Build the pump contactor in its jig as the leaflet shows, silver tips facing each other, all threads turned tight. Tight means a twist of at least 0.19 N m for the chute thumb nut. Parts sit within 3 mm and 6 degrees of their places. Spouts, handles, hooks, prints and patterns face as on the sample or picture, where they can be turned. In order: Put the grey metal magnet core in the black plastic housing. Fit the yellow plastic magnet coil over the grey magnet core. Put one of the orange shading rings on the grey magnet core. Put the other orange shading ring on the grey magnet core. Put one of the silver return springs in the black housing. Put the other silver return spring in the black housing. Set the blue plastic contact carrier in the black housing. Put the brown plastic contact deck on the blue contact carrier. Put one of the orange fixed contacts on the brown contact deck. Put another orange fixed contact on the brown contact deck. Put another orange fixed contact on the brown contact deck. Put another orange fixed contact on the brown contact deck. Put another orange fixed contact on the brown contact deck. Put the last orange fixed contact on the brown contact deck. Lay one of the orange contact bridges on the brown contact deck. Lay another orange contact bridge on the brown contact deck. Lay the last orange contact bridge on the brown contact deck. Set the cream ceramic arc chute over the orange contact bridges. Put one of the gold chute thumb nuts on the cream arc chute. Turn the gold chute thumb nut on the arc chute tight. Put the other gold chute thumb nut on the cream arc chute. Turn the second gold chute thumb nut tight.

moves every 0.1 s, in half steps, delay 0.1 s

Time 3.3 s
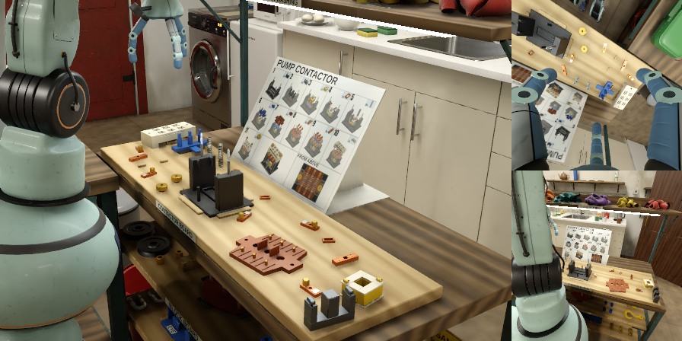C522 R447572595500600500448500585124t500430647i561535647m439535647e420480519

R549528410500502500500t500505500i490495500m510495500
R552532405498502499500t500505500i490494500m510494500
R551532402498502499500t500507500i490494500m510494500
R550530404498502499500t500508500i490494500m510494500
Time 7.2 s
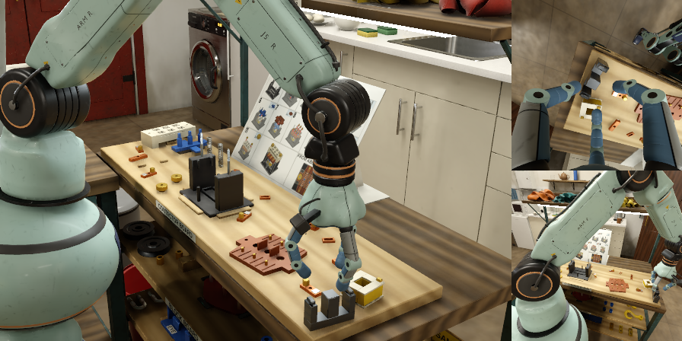C522 R527623447500600500458500591054t500465646i530518647m470518647e469506482

R498540503
R497532501
R498522499
hold
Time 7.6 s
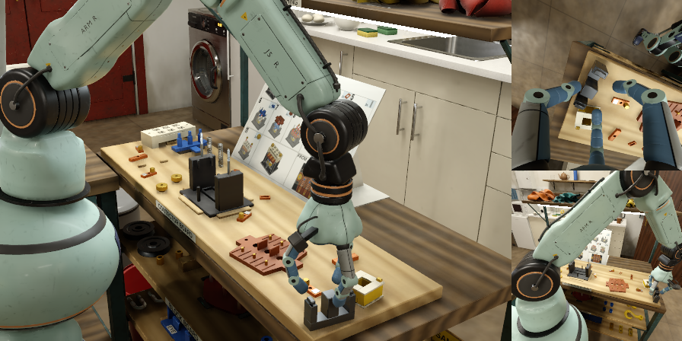C522 R526630448500600500458500591054t500465646i530518647m470518647e472509481

hold
R500500500
hold
Rt500504500i496497500m504497500
hold
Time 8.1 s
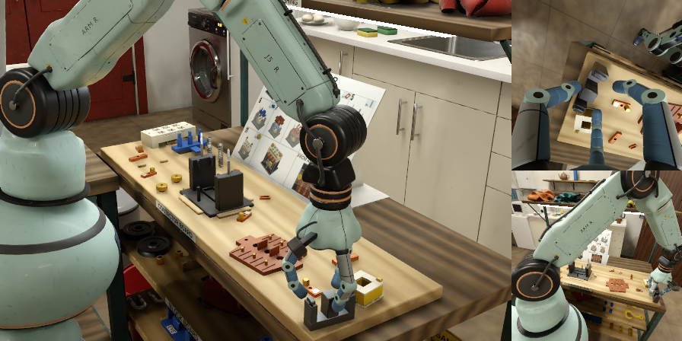C522 R526632448500600500458500591054t500465646i530518647m470518647e472510480

Rt500504500i496498500m504497500
Rt500499500i496498500m504498500
Rt500499500i496498500m504498500
Ri496498500m504498500
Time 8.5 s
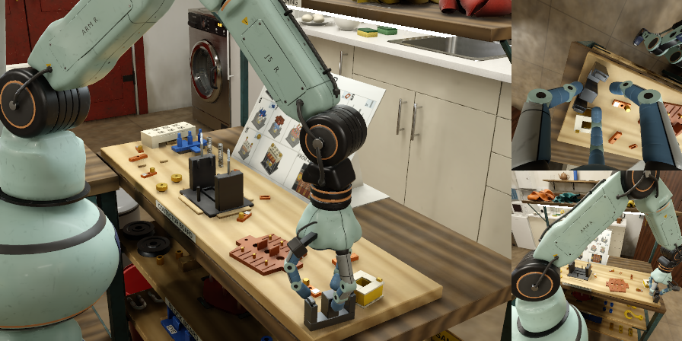C522 R526631448500600500458500591045t500467647i525515647m475514647e472510480

Ri496498500m504498500
Ri496498500m504498500
Ri496497500m504498500
Ri496497500m504498500
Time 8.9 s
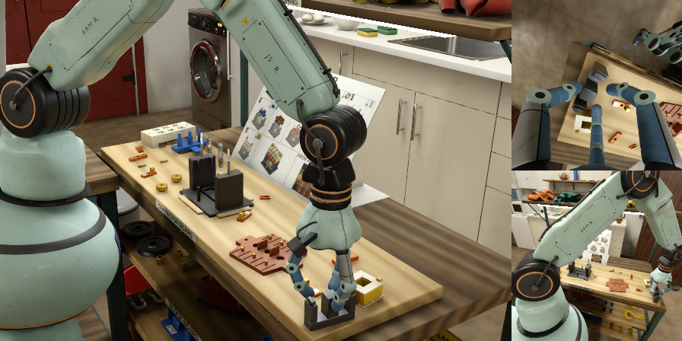C522 R526631448500600500458500591038t500467647i521512647m479512647e472510480

Ri496497500m504498500
Ri496498500m504498500
Ri495498500m504497500
Ri495498500m504497500
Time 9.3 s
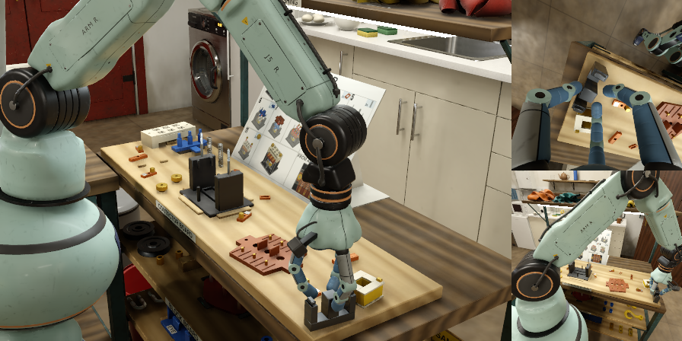C522 R526631448500600500458500591031t500467647i516509647m483510647e472510480

Ri495497500m504497500
Ri495497500m505498500
Ri495497500m505498500
Ri495497500m505498500
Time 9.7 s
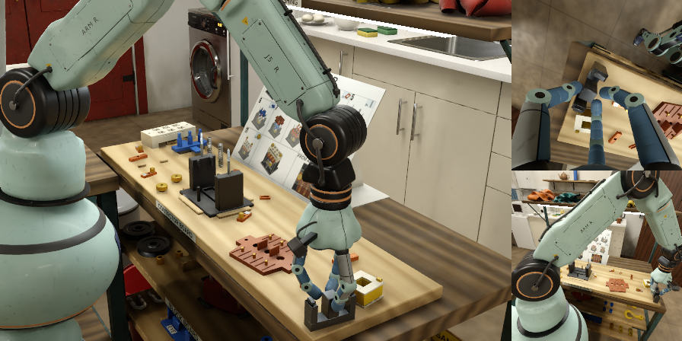C522 R526631448500600500458500591023t500467647i511506647m488507647e472510480

Ri495497500m505497500
Ri495497500m505497500
Rm505497500
Rt500507498i492495494m508495494
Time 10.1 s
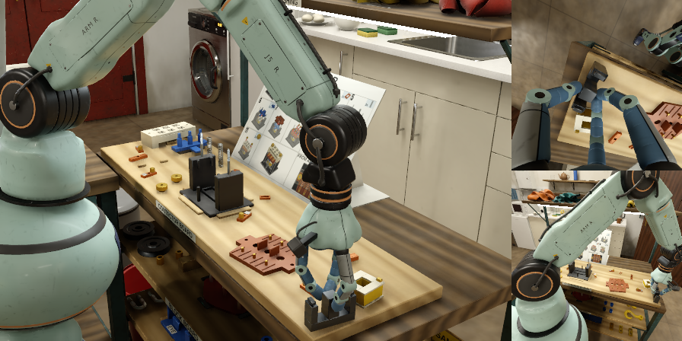C522 R526631448500600500458500591017t500466647i506503648m493504648e472510480

Rt500517494i480489484m519489484
Rt500527489i471484473m528485474
Rt500527488i470484472m529485473
Ri470484473m529485474
hold
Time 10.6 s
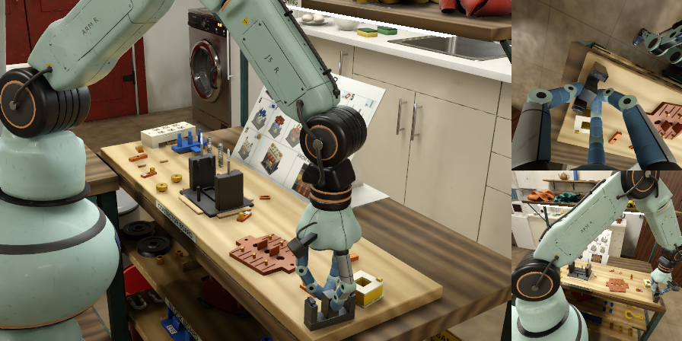C522 R526632448500600500458500591011t500470646i505502646m495502645e473510480

hold
hold
hold
R500496500
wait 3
R500486500
